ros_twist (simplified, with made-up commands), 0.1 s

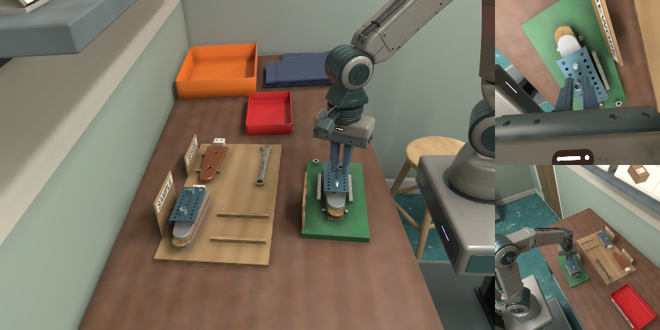R 418 110 104, 1 1 -100, 90 -43 0, 13. Base. Camera 525 823 617, 11 -81 -58, -99 -8 -7

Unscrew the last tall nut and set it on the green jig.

twist: {linear: {x: -0.090, y: -0.216, z: 0.007}, angular: {x: -0.03, y: 0.01, z: -0.55}}
gripper: {position: 0.007}
cmd_vel: {linear: {x: 0.000, y: 0.000}, angular: {z: 0.00}}
